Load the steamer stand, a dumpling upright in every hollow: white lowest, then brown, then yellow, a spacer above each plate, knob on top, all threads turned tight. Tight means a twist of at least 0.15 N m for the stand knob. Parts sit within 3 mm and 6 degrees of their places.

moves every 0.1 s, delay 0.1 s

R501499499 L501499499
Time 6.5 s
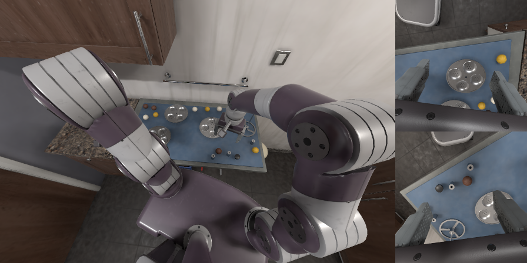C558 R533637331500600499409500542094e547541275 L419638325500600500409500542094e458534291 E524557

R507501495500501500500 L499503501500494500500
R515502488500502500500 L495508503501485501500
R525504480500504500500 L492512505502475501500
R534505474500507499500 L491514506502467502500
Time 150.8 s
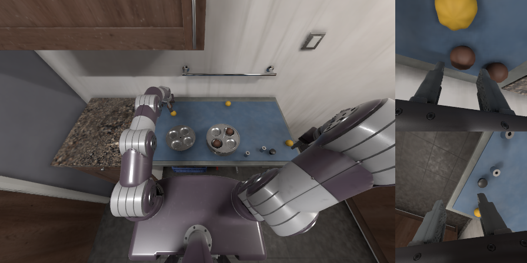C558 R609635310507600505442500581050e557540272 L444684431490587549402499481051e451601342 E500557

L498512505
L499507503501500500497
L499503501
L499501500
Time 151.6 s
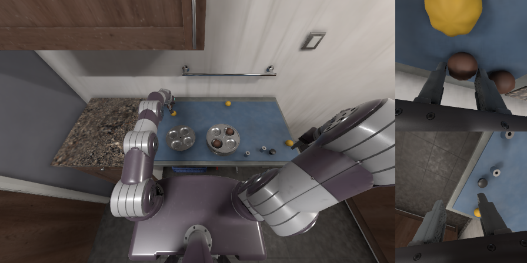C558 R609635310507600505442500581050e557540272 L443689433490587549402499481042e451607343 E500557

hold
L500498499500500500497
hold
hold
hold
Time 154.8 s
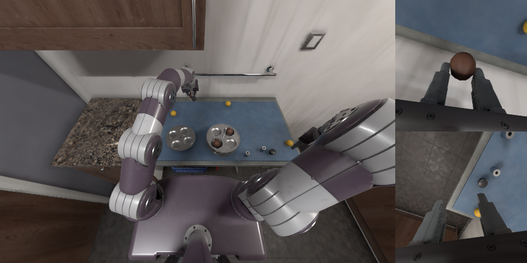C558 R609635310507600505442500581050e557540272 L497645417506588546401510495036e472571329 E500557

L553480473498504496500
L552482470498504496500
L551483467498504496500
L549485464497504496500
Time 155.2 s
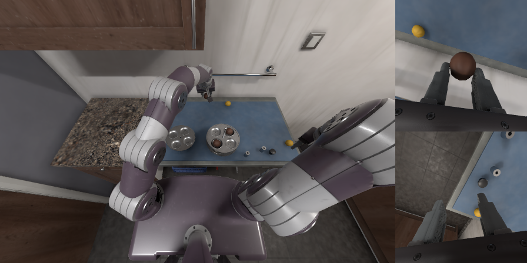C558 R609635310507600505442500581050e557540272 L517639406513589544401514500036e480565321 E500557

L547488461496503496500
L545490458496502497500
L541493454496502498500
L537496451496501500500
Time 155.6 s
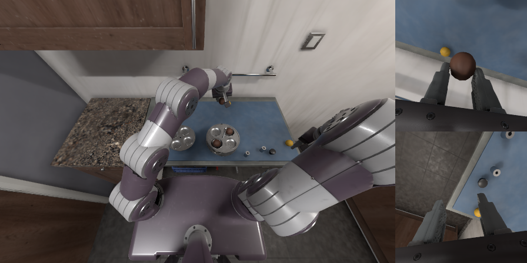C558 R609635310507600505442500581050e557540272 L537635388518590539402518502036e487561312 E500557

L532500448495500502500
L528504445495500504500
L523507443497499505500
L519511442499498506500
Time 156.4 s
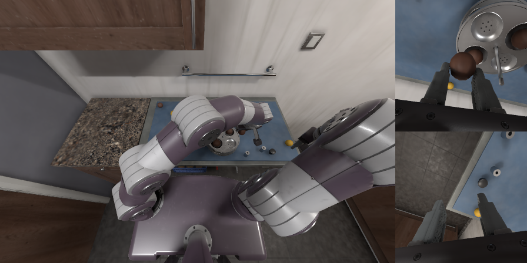C558 R608635310507600505442500581050e556540273 L553645343501591541400504494036e499557291 E500557

L476526489508488505500
L478520499506490503500
L486512501504495501500
L494504500
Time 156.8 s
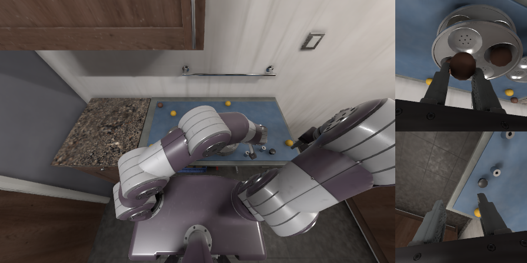C558 R608635310507600505442500581050e557540272 L545654341491587549402500481036e502560288 E500557

hold
hold
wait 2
L498499500
L497499500
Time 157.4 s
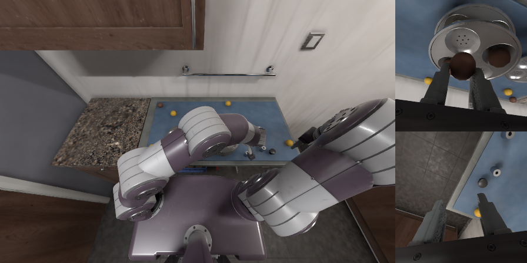C558 R608635310507600505442500581050e557540272 L545654341491587549402500481036e501560288 E500557

hold
L499499500500499500500
hold
hold
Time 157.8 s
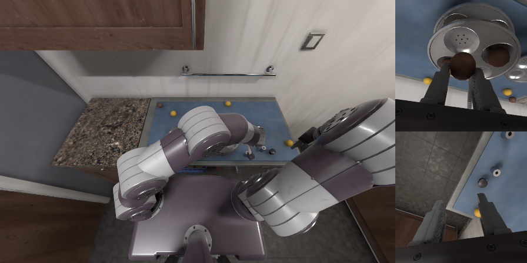C558 R608635310507600505442500581050e557540272 L544654341490587549402500480036e501560289 E500557

L499508502
L500517505
L501523506
L501524506
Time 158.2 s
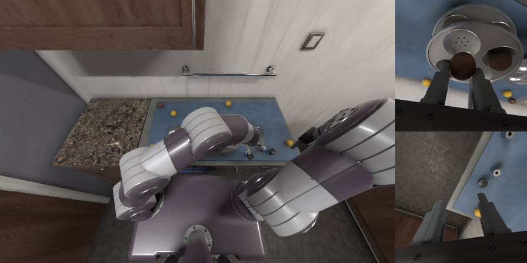C558 R608635310507600505442500581050e557540273 L545659343490587549402500480036e504565291 E500557

L500520503
L499513501
L498506499
L499502499500500500514
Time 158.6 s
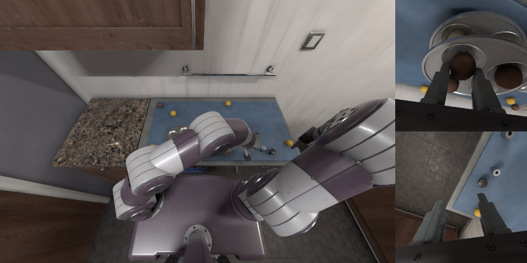C558 R608635310507600505442500581050e556540272 L545667344490587549402500480036e506569292 E500557

hold
hold
hold
hold
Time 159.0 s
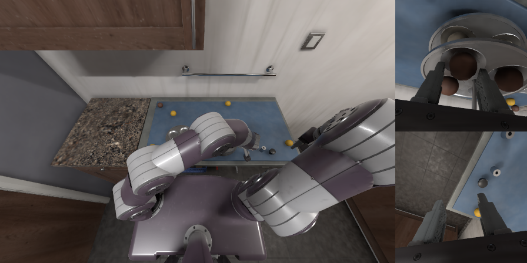C558 R608635310507600505442500581050e556540272 L545668344490587549402500480050e506569292 E500557

hold
L499486497
L498473494
L490467488
L479469483501499501503
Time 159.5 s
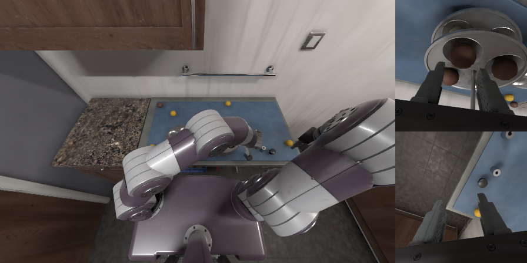C558 R608635310507600505442500581050e556540272 L543658341490587549402500480050e502562289 E500557

Re501501500 L460481485502498501500e476472488
L444495490502497501500
L437504495501497501500
L436507500502497502500
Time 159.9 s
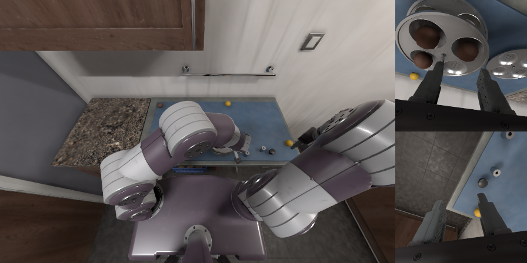C558 R608635310507600505442500581050e557541273 L519655337488585552403500477053e490553285 E500557

L439509510502497502500
L442510521502496502503
L448510532503496502500
L453510540503496502500
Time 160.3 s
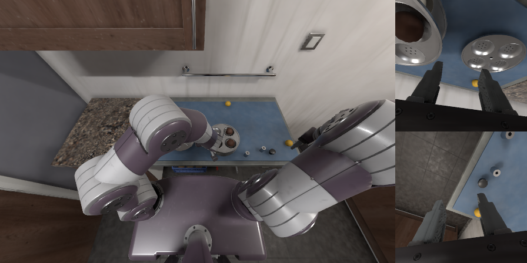C558 R609635310507600505442500581050e557541273 L498659346484583554404499473056e480553290 E500557

L457510545504496502500
L458510547504496502500
L459509547504496501500e487515528
L459509547504496501503e486515530
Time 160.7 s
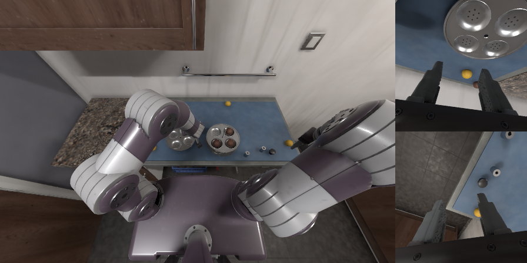C558 R609635310507600505442500581050e557541272 L478664369479580557406499467056e473559301 E500557

L460509547504497502500
L459509547504497502500
L459509547505496501500
L460509547505497501500
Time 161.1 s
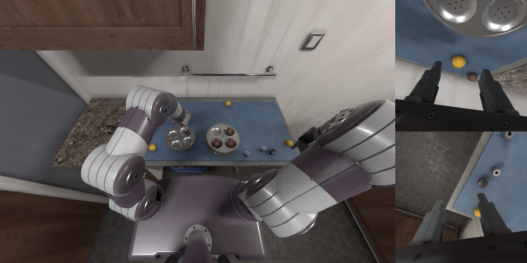C558 R609635310507600505442500581050e557541272 L460668389474576559408499462059e466567314 E500557

L460509547504497501500
L459508548504497501500
L460508547504498501500
L460509547504498501500
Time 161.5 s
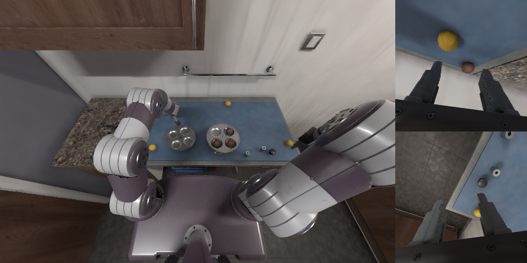C558 R609635310507600505442500581050e557541272 L442672410471573562409499458059e458577326 E500557

L463508544503498500500
L466507540503498500500
L472505532
L479504523502500501500
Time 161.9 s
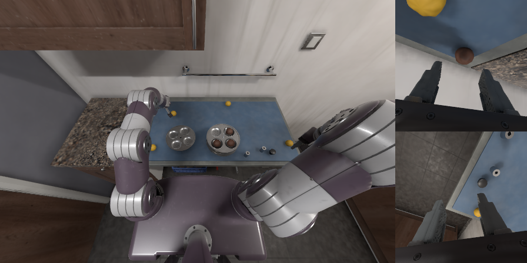C558 R609635310507600505442500581050e557541272 L429676426469572563410500456059e450588336 E500557

L489501513
hold
L500498500501500500500
L500499499
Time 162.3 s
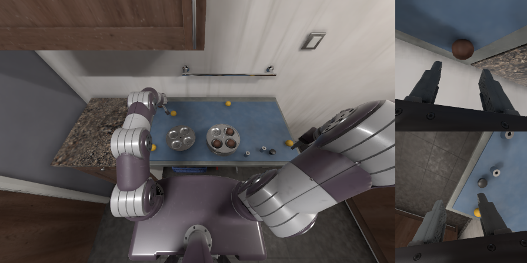C558 R609635310507600505442500581050e557541272 L427676428469571563410500456059e448591338 E500557

hold
L499501500500500500497
L498505502
L496509505500500500497
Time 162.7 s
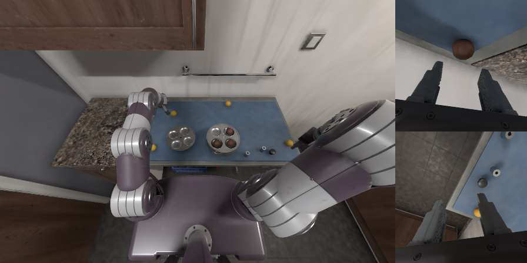C558 R609635310507600505442500581050e557541272 L427678429469571563410500456053e448592338 E500557

L494514509
L494517511501499499497
L494517511
L494514510501500500497
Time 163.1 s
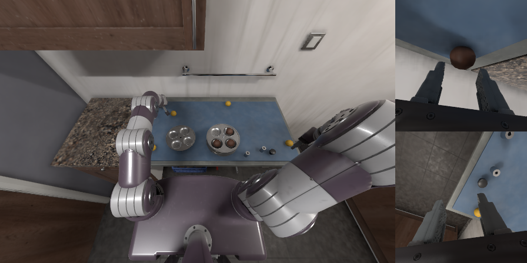C558 R609635310507600505442500581050e557541272 L425685433469571563411500455050e447601342 E500557

L496510507
L497506505
hold
L499500501
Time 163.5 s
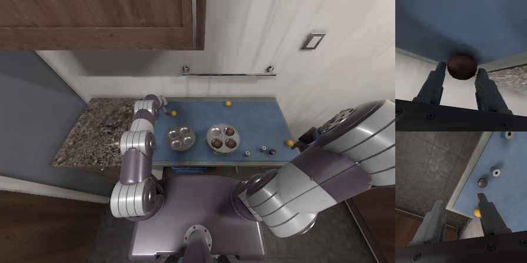C558 R609635309507600505442500581050e557541272 L423688436469571563411500455047e446606343 E500557

hold
L500499499
hold
L500499498500500500497
L500499499500500500496
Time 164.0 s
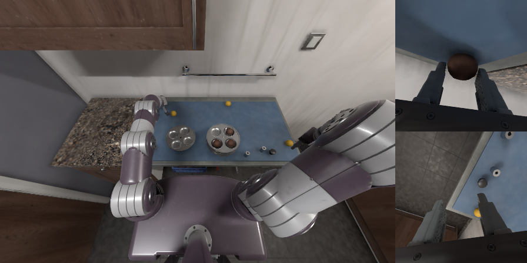C558 R609635310507600505442500581050e557541272 L423688436469571564410500455044e446607343 E500557

L500499499
L500499499500500500497
hold
hold
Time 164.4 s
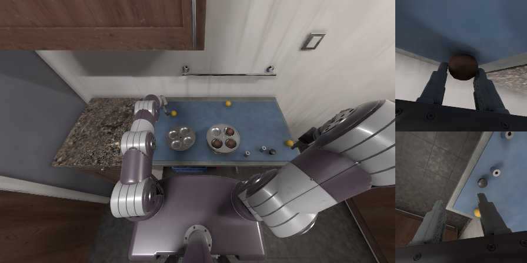C558 R609635310507600505442500581050e557541272 L423688436469571563410500455040e446607343 E500557

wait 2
L500499498500500500497
L500499498500500500496
L499499499500500500509
L499499499500500500497
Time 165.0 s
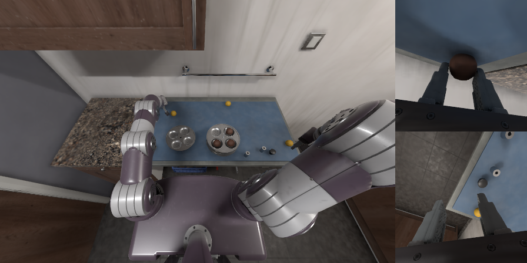C558 R609635310507600505442500581050e557541272 L423688436469571563410500455038e446607343 E500557

L500499499500500500509
hold
L500499498500500500497
L500499498500500500509
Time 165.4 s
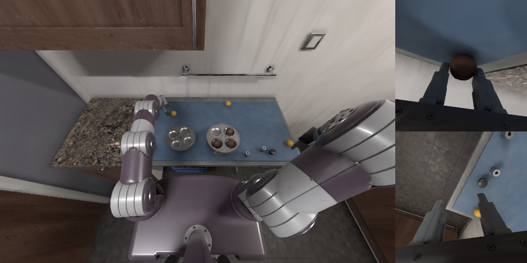C558 R609635310507600505442500581050e557541272 L423688436469571563410500455037e446607343 E500557

hold
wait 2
L501487498500501500500
L504475496498503500500
L514469487494508501500
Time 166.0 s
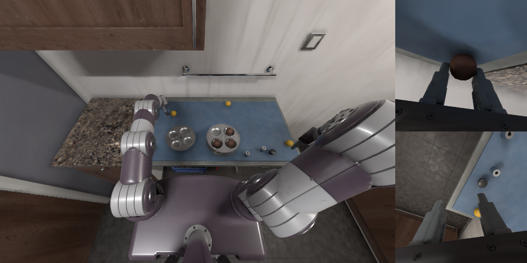C558 R609635309507600505442500581050e557541272 L424685436469571563410500457037e446601342 E500557

L527469477490513502500
L539475468487519502500
L545484462485523501500
L546488463486526501500
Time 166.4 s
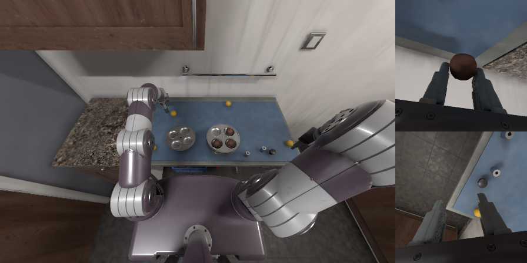C558 R609635310507600505442500581050e557541272 L437673426481580557403492479037e451581338 E500557

L544491464487527500500
L544492464488529499500
L545492464489531497500
L547490463490534496500
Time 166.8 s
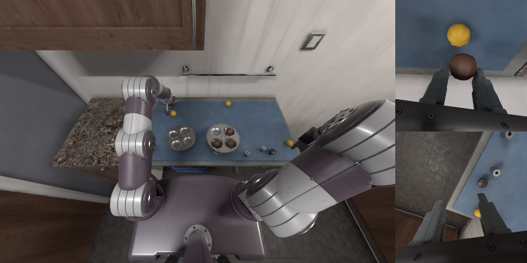C558 R609635310507600505442500581050e557541272 L459669409506590543404493528037e454570333 E500557

L549489462492536494500
L550489462494537492500
L550488461497538490500
L550487460500537489500
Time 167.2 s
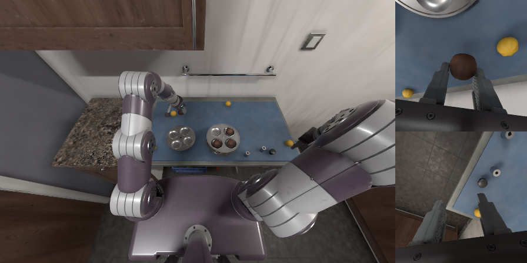C558 R609635310507600505442500581050e557541272 L478665395530592526428503570037e457564329 E500557

L551486460502535487500
L551486459504533486500
L550486460506531485500
L548486461506527486500
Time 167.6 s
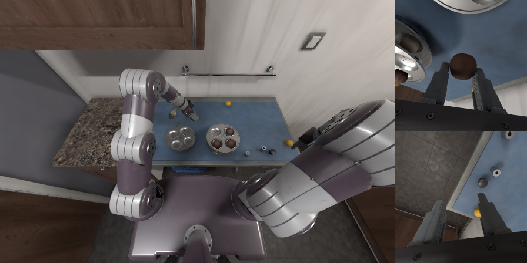C558 R609635310507600505442500581050e557541272 L500660378555583508473508596037e462561325 E500557

L544487464506521487500
L537489470505515490500
L528491476504511493500
L518493484502507495500
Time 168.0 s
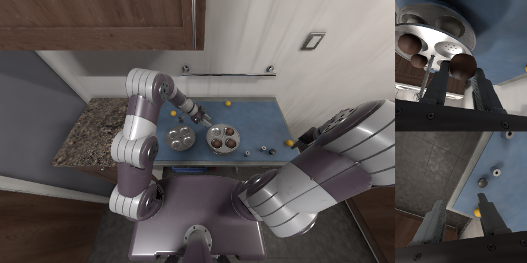C558 R609635310507600505442500581050e557541272 L519655364568573497502502600037e468560322 E500557

L508497492501503497500
L501499497
hold
hold
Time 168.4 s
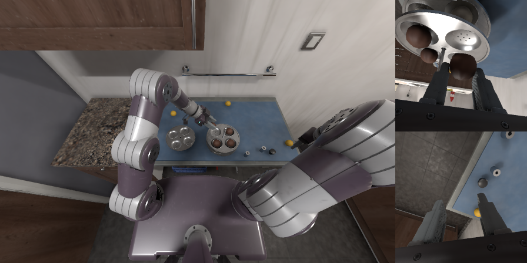C558 R609635310507600505442500581050e557541272 L522654361571571495507500600037e469560322 E500557

hold
hold
L499498498
hold
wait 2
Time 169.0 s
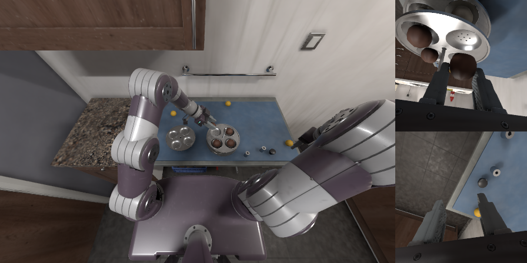C558 R609635310507600505442500581050e557541272 L522654361571571495507500600037e469559322 E500557

L503504498
L507510497
L510515497
L511517497
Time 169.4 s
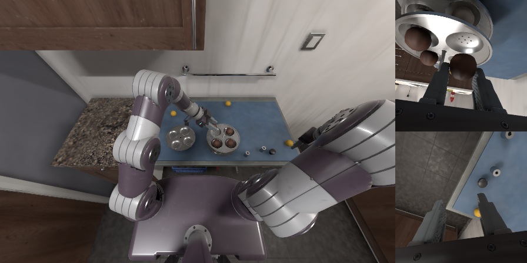C558 R609635310507600505442500581050e557541272 L526659360570571495507500600037e471562323 E500557

L509518498
L505517498
L501512498
L499507499
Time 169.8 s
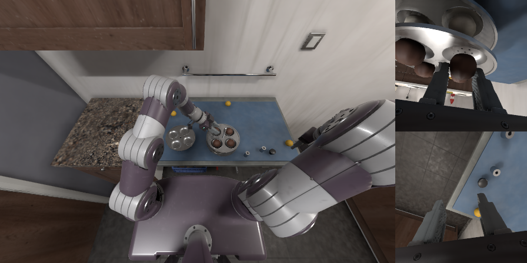C558 R609635310507600505442500581050e557541272 L528666360571571495507500600037e474568326 E500557

L499504499
L499501499500500500513
L499500499
hold
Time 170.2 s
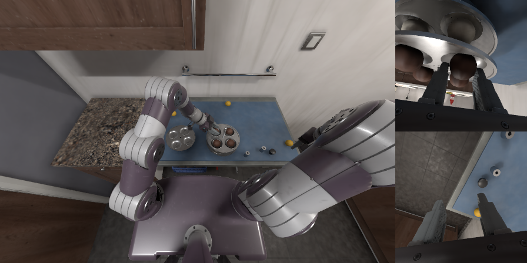C558 R609635310507600505442500581050e557541272 L528667360571571495507500600050e474569327 E500557

hold
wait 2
L496487499
L493474499
L488464498500499501500
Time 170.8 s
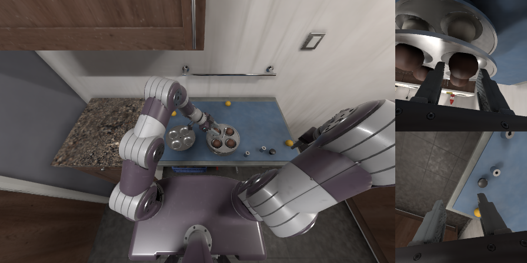C558 R609635310507600505442500581050e557541272 L527664360571571495507500600050e472565324 E500557

L488456498500498501497
L501450495500498501500
L517449491499497501497
L533458488499496501500
